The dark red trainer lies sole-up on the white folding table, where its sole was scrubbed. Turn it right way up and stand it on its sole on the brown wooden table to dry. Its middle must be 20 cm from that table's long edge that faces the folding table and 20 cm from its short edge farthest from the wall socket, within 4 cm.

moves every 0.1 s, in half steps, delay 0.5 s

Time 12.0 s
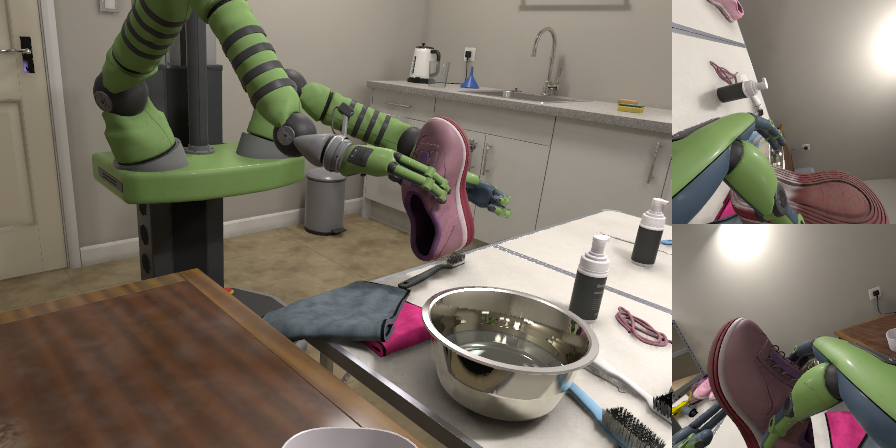C519 R540559476582554517537471412079t514495646i523589643m506588644e428471524 L562560491447476419424472558112t515522643i523396644m506395643e561568645

R408490460458506519500t503530503 L513488534534500479500
R406492459460506520500 L512488533534500479500
R404492456461508522500e489482517 L511486535535500478500
R400496454461508522500t503531504m500487498e492484516 L510484532535500478500
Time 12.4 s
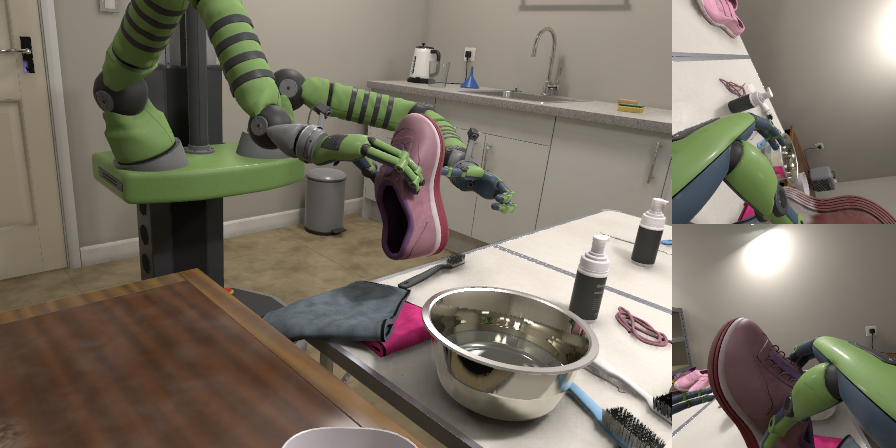C519 R528557470578563501540452422079t514495646i523589643m506588644e426465529 L565561496445491417421472555112t515522643i523396644m506395643e565548651

R398498453464510526500e494488515 L508482532535500476500
R396502449464510529500e493490510 L506482531535500476500
R396502449466510530500e494492508 L506480531533500477500
R397506447469510533500e497496505 L505478530532500478500
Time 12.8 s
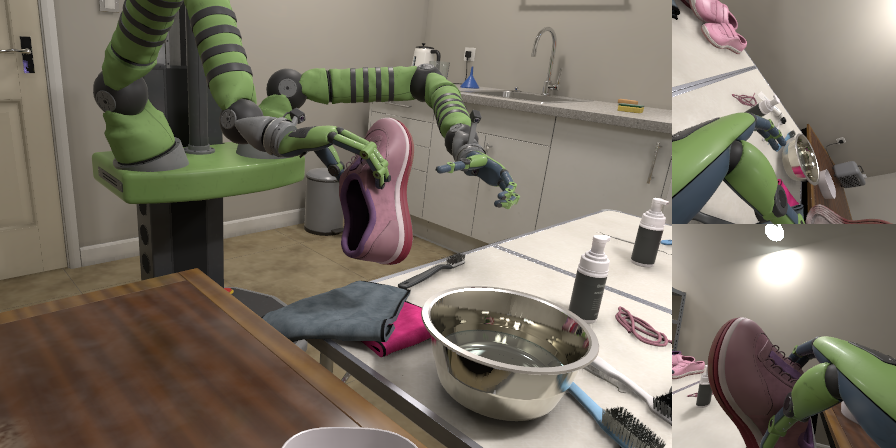C519 R512556462570569482544438435080t514493645i523589643m506587644e422461532 L568561502445513417418471550112t515522643i523396644m506395643e565521652

R398508448471510534500e500498504 L503480524527500483500
R401510447472508535500e505502503 L500484518521500486500
R403514448475508539500 L501490512514500491500
R406516450477506540500 L499494506508500493500
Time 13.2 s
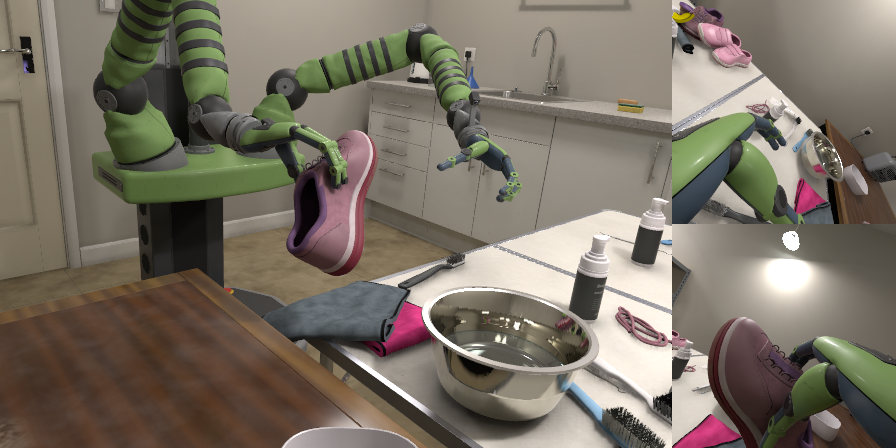C519 R492556451556573460552432448080t515493645i523589643m506587644e420458535 L570560509449539423414474543112t515522643i523396644m506395643e555490647

R410518452478506541500
R413522451480506542500t502530505i499475498
R418524454482504543500e532524495
R421526456484502543500
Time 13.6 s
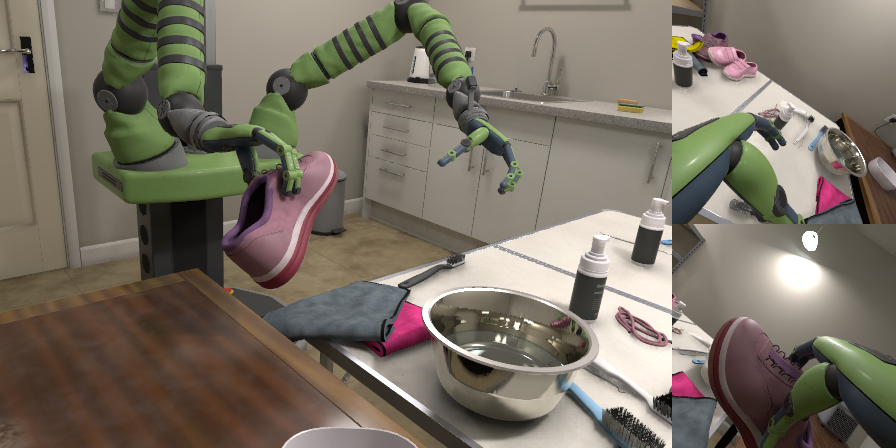C519 R476558443540574446561435456080t515493645i523589643m506587644e420457535 L571558513454554430411476540112t515522643i523396644m506395643e547478643

R427528459484500543500
R429532458484500543500
R428544457485498544500
R426552456487496541500e545560467
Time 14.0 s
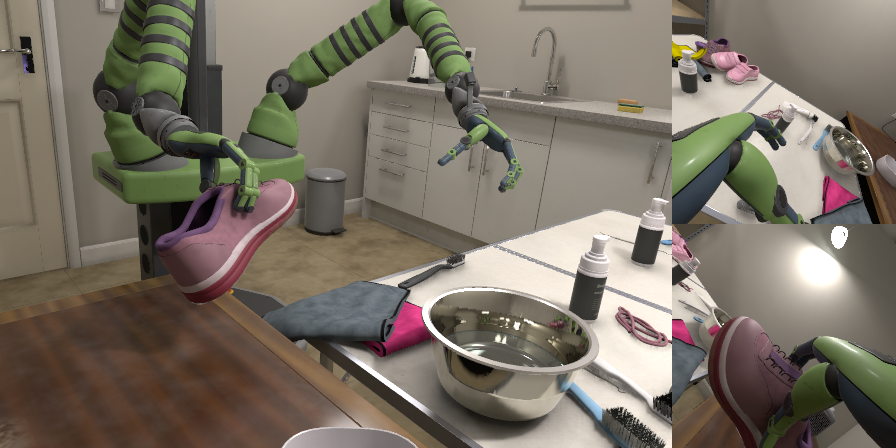C519 R460562433520574435575446462080t515494645i523589643m506587644e422459535 L571557514455558432411477539112t515522643i523396644m506395643e545475641

R429562458491496534500
R440564464492496523500
R455558474
R470546484
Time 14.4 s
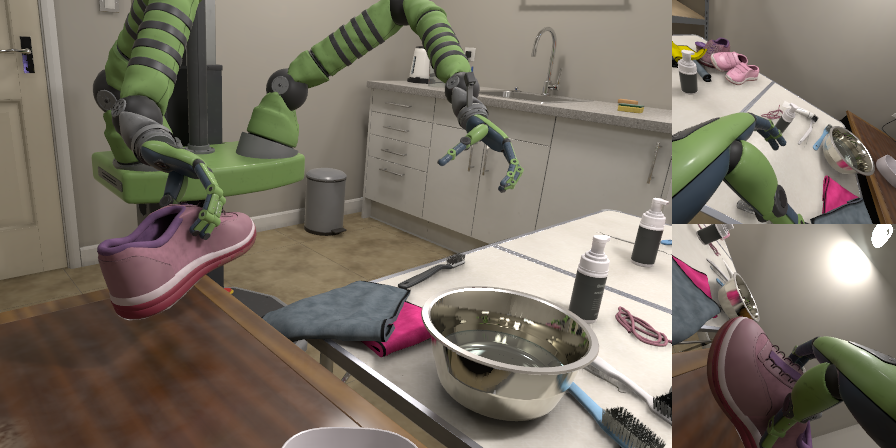C519 R446567425501570429586463466077t515495646i524588644m506587644e428464533 L571557513455558432411477539112t515522643i523396644m506395643e545474641

R484528492t501527502
hold
hold
Rt501528504m499488498
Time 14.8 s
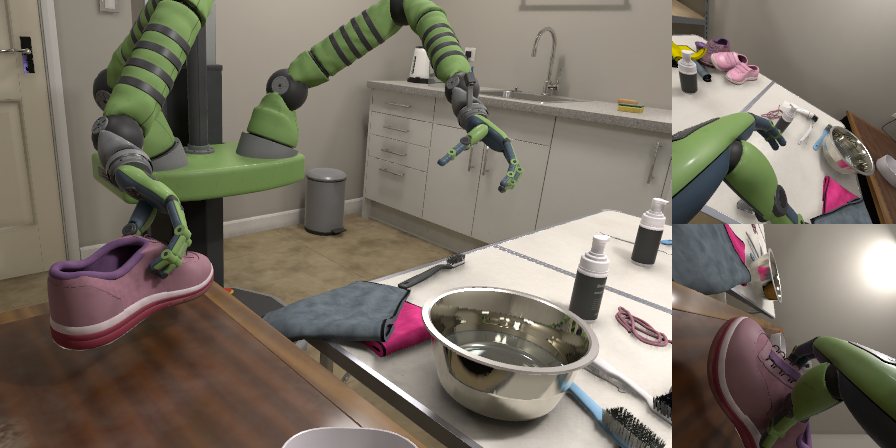C519 R432578417488564424593482470077t516495647i524588644m506587644e435476524 L571558513455558432411477539112t515522643i523396644m506395643e545474641

hold
hold
R499508502
R501520503501500498500
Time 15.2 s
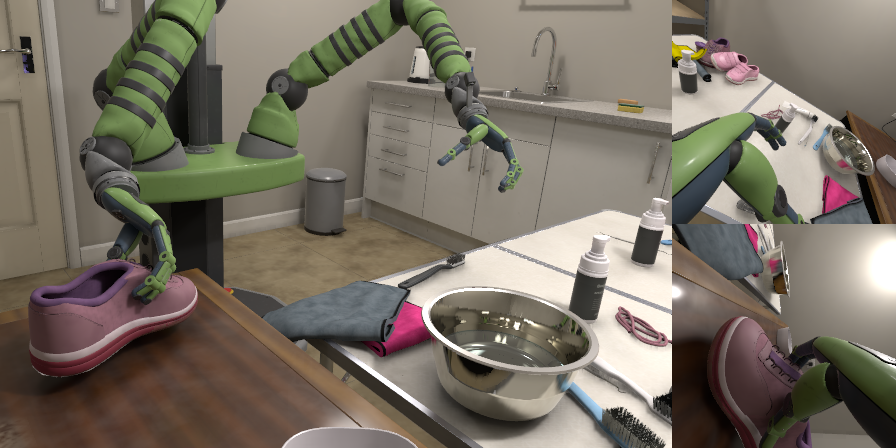C519 R429583415488563424594482470080t515493645i524588644m506587644e435480522 L571557513455558432411477539112t515522643i523396644m506395643e545474641

R501528503
R499528502
R499522502
R499518502
R499510502
R499506502
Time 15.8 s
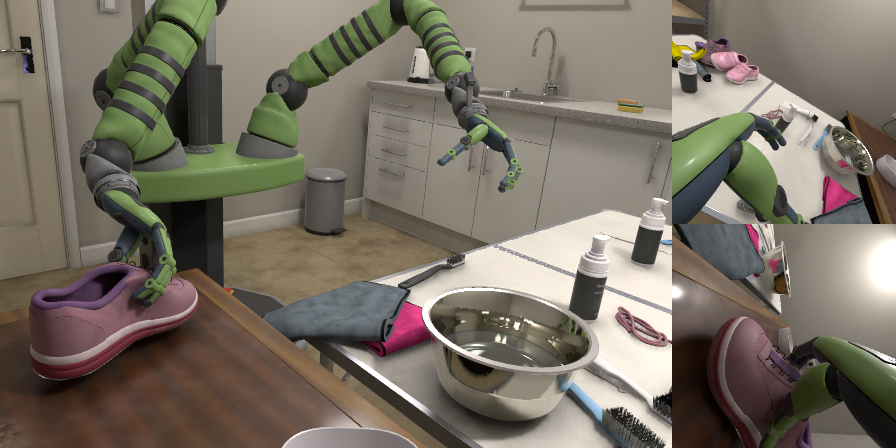C519 R430585415488563424594482470080t515492645i524588644m506587644e436481521 L571557513455558432411477539112t515522643i523396644m506395643e545474641

hold
hold
Rt501521504i499482499m500491499
Rt500507502i500494500m500497500
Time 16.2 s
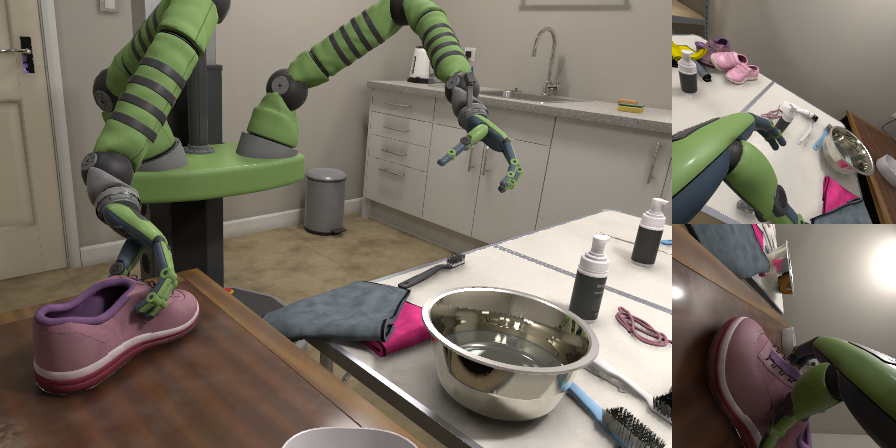C519 R430590416488564424594482470080t515492645i524588644m506587644e437484519 L571557513455558432411477539112t515522643i523396644m506395643e545474641

Rt500499502i500501500m500501500
R497500501t500499501i500501500
R497498501t501502501i500502500m500502500
Rt500496498i500502500m500503500
R498494504t501495499i500507500m500507500
R502492505t500484496i500515500m500515499
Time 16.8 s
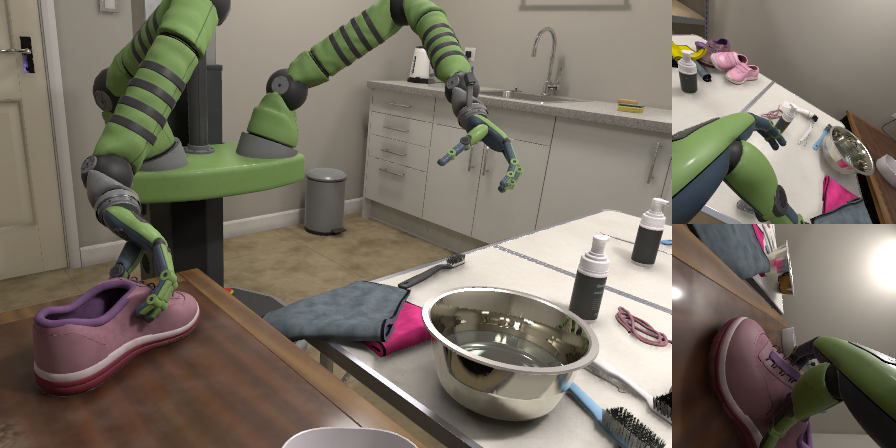C519 R430590416488564424593481470081t515492644i523589644m506587644e437485518 L571558513455558432411477539112t515522643i523396644m506395643e545475641

R503484511t500487497e506492514
R507476517t500491498i500507500
R510460528t500499500i501500500
R514442537i500499500 L499496502
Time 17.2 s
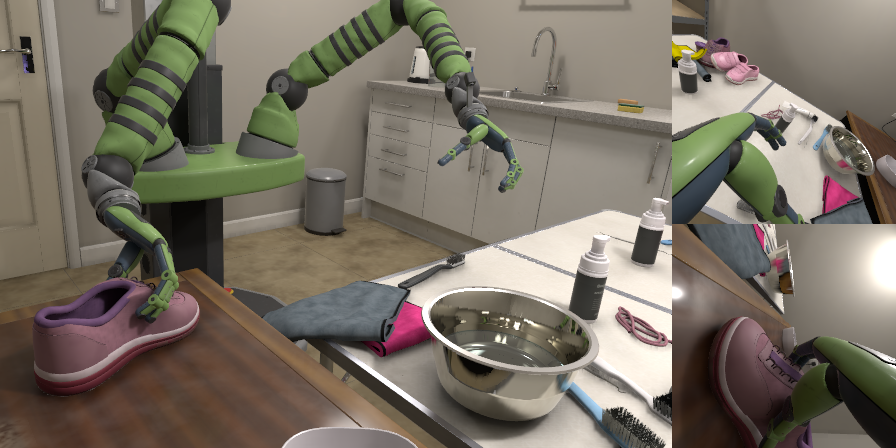C519 R430590416488564424594482470089t515488645i523593644m506591644e437485519 L571558513455558432411477539112t515522643i523396644m506395643e545475641

R516424547i500499500
R517410554e480420576
R510400558e469414583
R506398557e459414585
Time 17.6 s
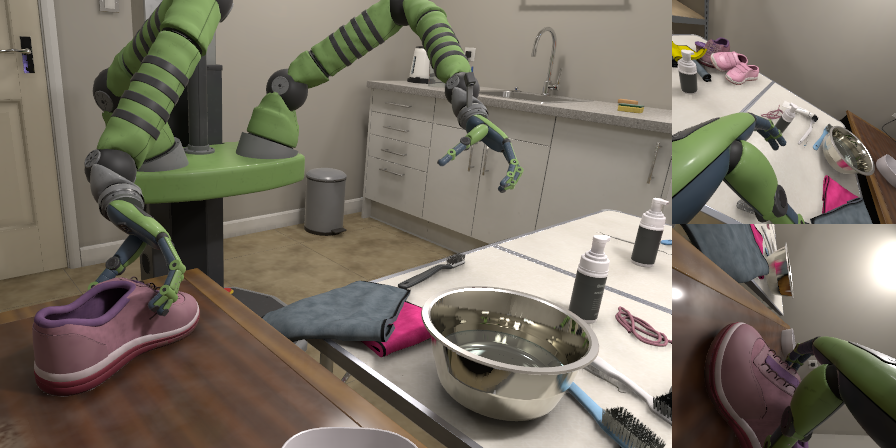C519 R431588418488564424594482470113t515477642i523606644m506604643e437483521 L571558513455558432411477539112t515522643i523396644m506395643e545475641

R498406551e452422578
R494420545e451434567
R491436534e458450553
R491452525
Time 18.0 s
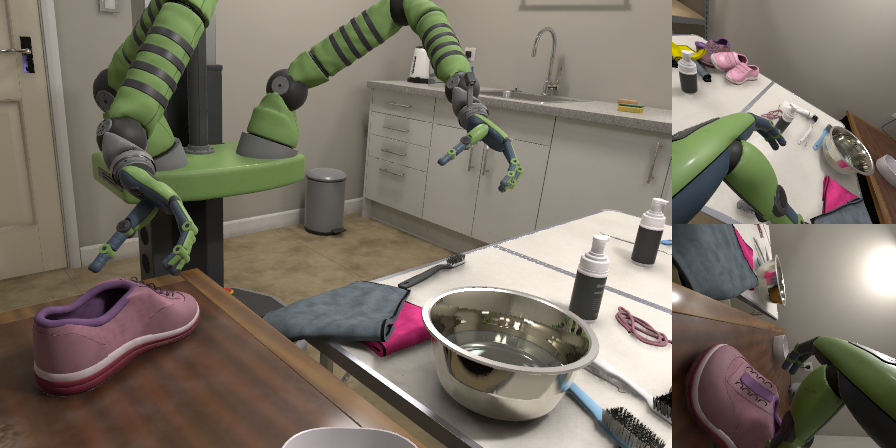C519 R434575425488564424594482470112t515478643i523605644m506604643e435472530 L571557514455558432411477539112t515522643i523396644m506395643e545475641

R494472515
hold
R498496504
hold
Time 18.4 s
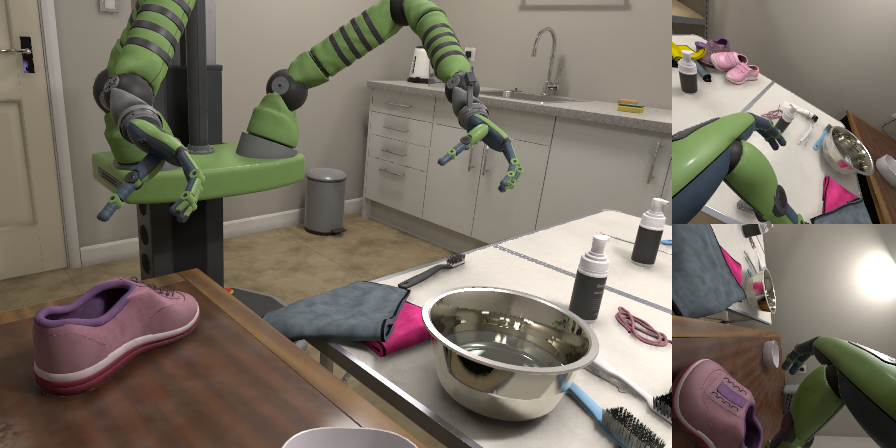C519 R434559434488564424594482470112t515478643i523605644m506604643e428458544 L571557514455558432411477539112t515522643i523396644m506395643e545475641

hold
hold
hold
hold
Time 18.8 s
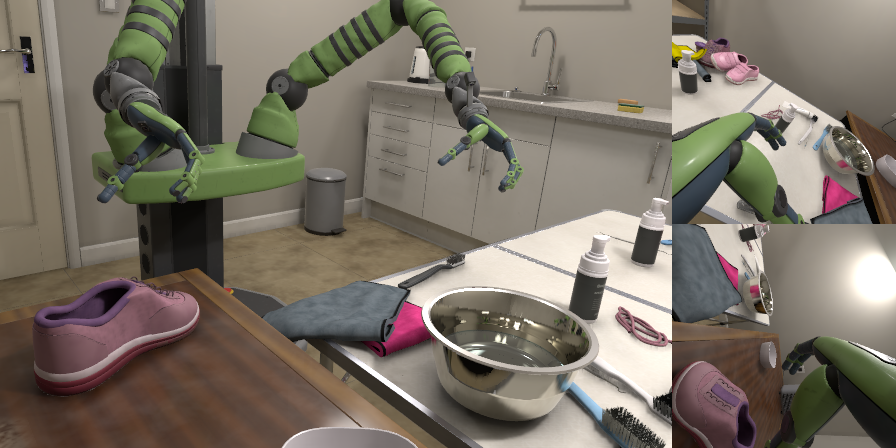C519 R433555436488564424594482470112t515478643i523605644m506604643e423453549 L571557514455558432411477539112t515522643i523396644m506395643e545475641

hold
hold
hold
hold
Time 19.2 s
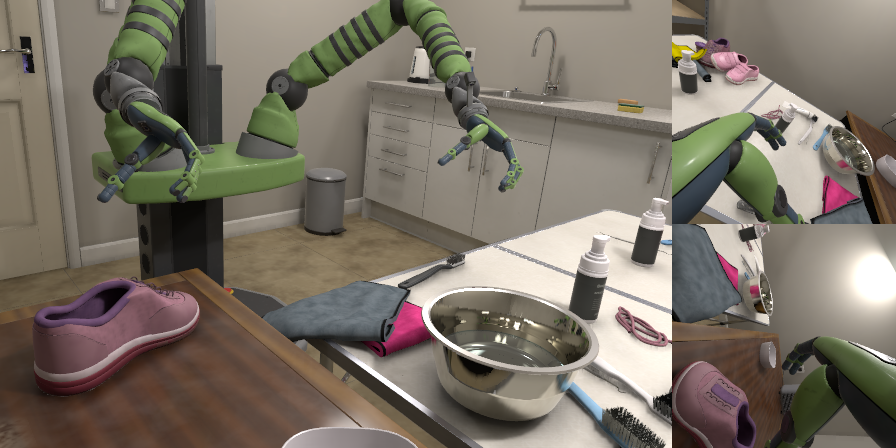C519 R433555437488564424594482470112t515478643i523605644m506604643e423453550 L571557513455558432411477539112t515522643i523396644m506395643e545475641

hold
hold
hold
hold
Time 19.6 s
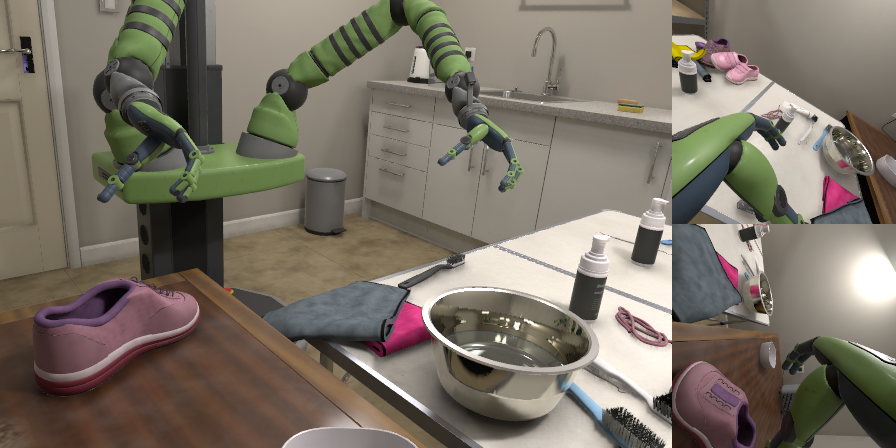C519 R433555437488564424594482470112t515478643i523605644m506604643e423453550 L571557514455558432411477539112t515522643i523396644m506395643e545475641

done
